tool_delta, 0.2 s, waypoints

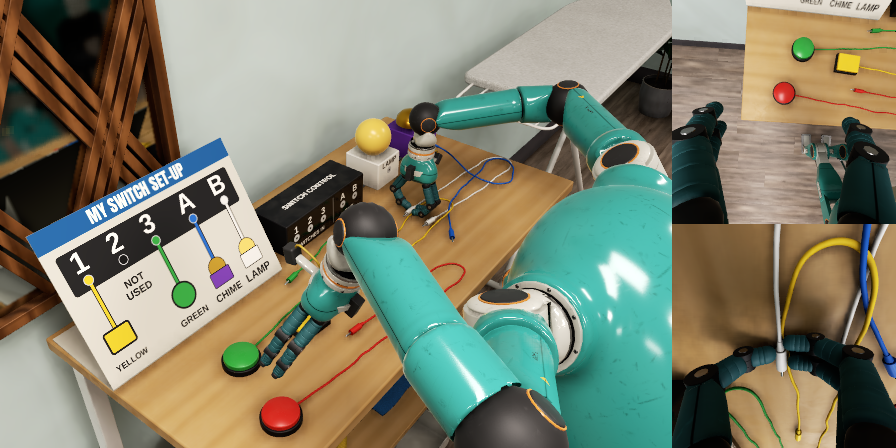R 172 945 1322, -7 100 -8, 79 1 -62, 8, tips 0 -16 130, 12 7 130, -12 11 131. L -45 701 693, -32 92 23, 60 1 80, 126, tips 0 75 145, 12 -74 147, -12 -74 147. Base. Camera 1725, -1 60 80, 100 1 0

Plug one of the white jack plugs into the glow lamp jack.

R501499502500500500497t500500499i500496500m500500500 L500500500 B500500500
